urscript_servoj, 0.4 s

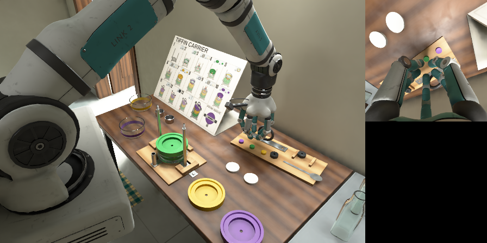R joints -15 53 83 0 44 -3, 652 160 838, 0 0 -100, 95 31 -1, 25, tips 0 -21 147, 20 -6 146, 12 17 147, -12 17 147, -20 -7 147. Torso joints 708. Base. Camera 133 -368 1384, 35 74 -57, 89 -45 -3
servoj([-0.2623, 0.9249, 1.4548, -0.0005, 0.7649, -0.0551])
rq_move(215)
set_thumb([0.000, -0.021, 0.147])
set_index([0.020, -0.006, 0.146])
set_middle([0.012, 0.017, 0.147])
set_ring([-0.012, 0.017, 0.147])
set_little([-0.020, -0.007, 0.147])
set_torso([0.708])
set_base([0.000, 0.000, 0.0000])

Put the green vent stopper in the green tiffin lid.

servoj([-0.2632, 1.0243, 1.4149, -0.0005, 0.7034, -0.0542])
rq_move(214)
set_thumb([0.000, -0.020, 0.147])
set_index([0.020, -0.007, 0.147])
set_middle([0.012, 0.017, 0.146])
set_ring([-0.012, 0.017, 0.146])
set_little([-0.020, -0.007, 0.146])
set_base([0.000, 0.000, 0.0001])
